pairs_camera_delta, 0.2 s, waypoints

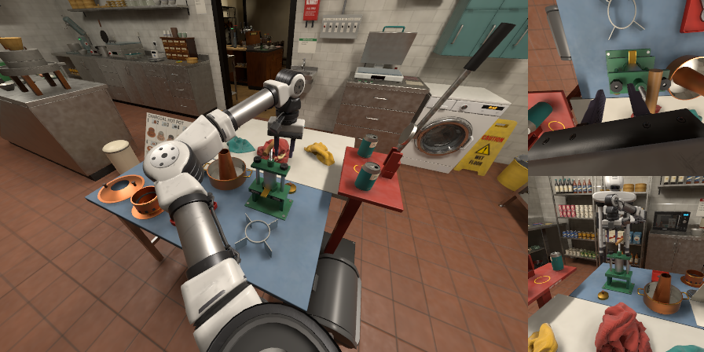R 70 -82 625, 0 75 66, -97 -15 18, 40. Base. Head 7 41. Camera 675, 0 -76 -66

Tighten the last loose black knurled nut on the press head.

position x=-20 y=+9 z=-49 rotation rx=-0.2 ry=-0.1 rz=+0.0 grip=+30
